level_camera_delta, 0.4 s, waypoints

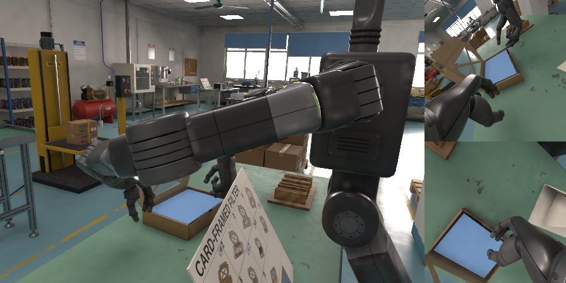R 9 366 913, -64 67 37, 58 74 -34, 26, tips 15 26 124, 24 67 125, 7 67 125, -10 40 66, -22 39 59. L -180 387 757, 10 99 8, -36 11 -93, 35, tips 15 -22 124, 24 -72 126, 6 -72 125, -10 -40 66, -21 -39 59. Base. Camera 502, 1 23 97, 100 -4 0

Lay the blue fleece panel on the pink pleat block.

R557493525482516485509t500495500i500505500m500505500r500500500l500500500 L500500500500500500500t500500500i500500500m500500500l500500500 B500500500
